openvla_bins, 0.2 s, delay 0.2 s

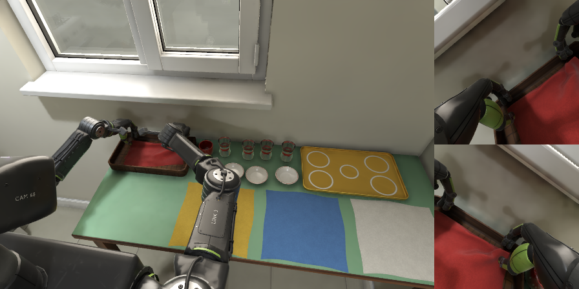R -168 -10 1091, -6 55 83, 11 -82 56, 23, tips 15 28 124, 23 66 125, 6 66 125, -10 40 66, -21 39 59. L -358 -25 1123, 16 59 80, -25 80 -54, 23, tips 15 -28 124, 24 -66 125, 6 -66 126, -10 -40 65, -22 -39 59. Base. Camera 819, -5 -70 -71

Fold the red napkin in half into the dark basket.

128 124 115 125 127 127 63 128 128 128 128 128 128 128 128 128 128 128 128 128 128 128 127 123 115 126 128 128 63 128 128 128 128 128 128 128 128 128 128 128 128 128 128 128 128 128 128
